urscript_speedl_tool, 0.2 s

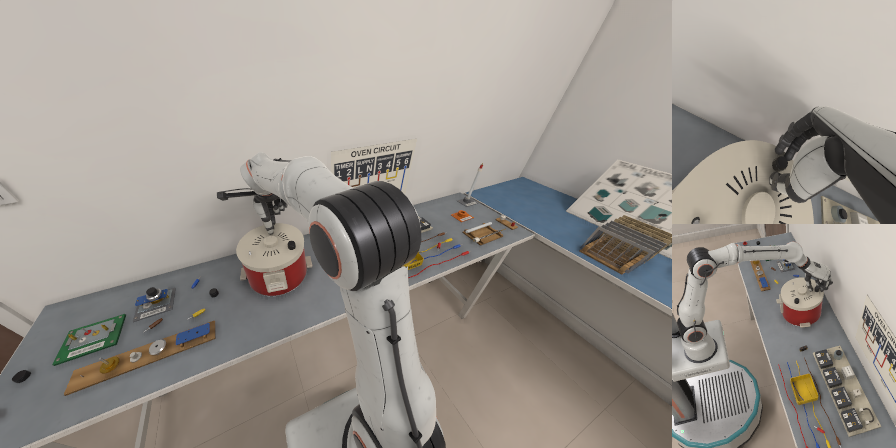R -243 507 649, 2 100 -1, -29 2 96, 33, tips 22 39 177, 34 93 178, 9 93 178, -14 56 92, -30 56 84. Camera 682, 0 61 79, 100 0 0

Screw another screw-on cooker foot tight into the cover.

speedl(in_tool([-0.003, 0.000, 0.002, 0.00, 0.00, -0.93]), a=5)
rq_move(193)
set_thumb([0.000, 0.000, 0.000])
set_index([0.000, 0.000, 0.000])
set_middle([0.000, 0.000, 0.000])
set_ring([0.000, 0.004, 0.008])
set_little([0.000, 0.000, 0.000])
